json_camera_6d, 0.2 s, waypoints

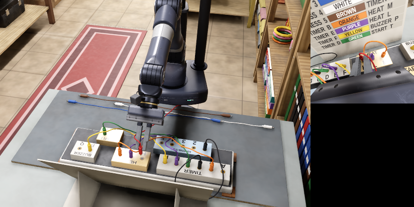R -44 133 1067, -15 99 -7, -98 -14 15, 11. Base. Camera 1022, 1 -77 -64
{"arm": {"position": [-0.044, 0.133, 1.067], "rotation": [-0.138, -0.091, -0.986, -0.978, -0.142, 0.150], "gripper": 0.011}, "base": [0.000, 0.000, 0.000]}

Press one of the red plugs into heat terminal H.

{"arm": {"position": [-0.041, 0.136, 1.070], "rotation": [-0.138, -0.091, -0.986, -0.978, -0.142, 0.150], "gripper": 0.000}, "base": [0.000, 0.000, 0.000]}
